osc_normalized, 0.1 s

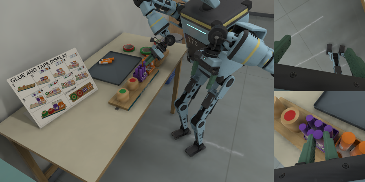R 419 -123 133, 75 -14 -64, -18 -98 0, 17. L 395 341 286, 20 1 -98, -12 -99 -3, 110. Base. Camera 979 865 833, -34 -69 -64, -89 46 -3

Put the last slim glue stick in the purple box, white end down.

[0.000, 0.001, -0.011, 0.000, 0.000, 0.000, 0.75, 0.000, 0.000, 0.000, 0.000, 0.000, 0.000, -1.00, 0.000, 0.000, 0.000]
